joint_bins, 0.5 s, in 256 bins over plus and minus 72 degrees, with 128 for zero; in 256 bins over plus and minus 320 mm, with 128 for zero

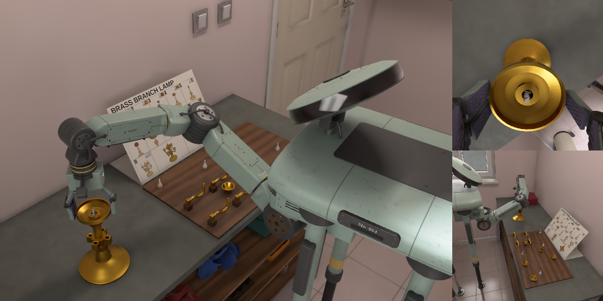R joints 10 115 -80 82 -65 103 -55, 658 312 1043, -1 0 -100, -75 -67 0, 93. Torso joints 615. Base. Camera -133 840 1903, 45 -67 -59, -82 -57 2

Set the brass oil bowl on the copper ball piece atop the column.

128 128 128 128 128 128 128 233 128 128 128 128
